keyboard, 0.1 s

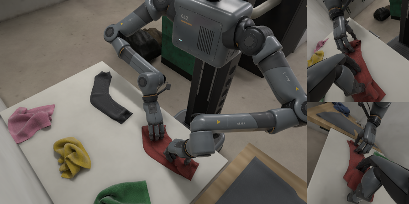R 15 810 571, 2 100 -7, 18 -7 -98, 75, tips 17 1 123, 28 92 124, 6 93 124, -17 93 121. L 108 806 427, 11 99 -10, 72 -15 -67, 34, tips 17 -21 123, 26 -72 125, 6 -72 125, -15 -72 121. Base. Camera 953, 0 74 67, 100 0 0

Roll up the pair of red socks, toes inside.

R> x11 index 0 -2 0 middle 0 -2 0
